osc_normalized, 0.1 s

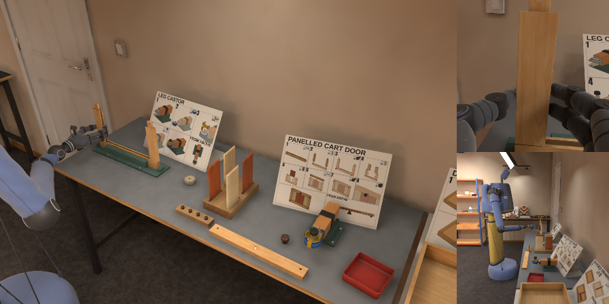R 621 242 128, 88 48 0, 48 -88 0, 43, tips 0 -34 176, 15 32 178, -15 32 178. Base. Camera 320 -1587 1101, 42 73 -54, 86 -51 -2

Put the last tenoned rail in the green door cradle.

[-0.045, -0.019, -0.003, 0.000, 0.000, 0.000, 0.26, 0.000, -0.042, 0.000, 0.000, 0.042, 0.000, 0.000, 0.042, 0.000, 0.000, 0.000, 0.000]
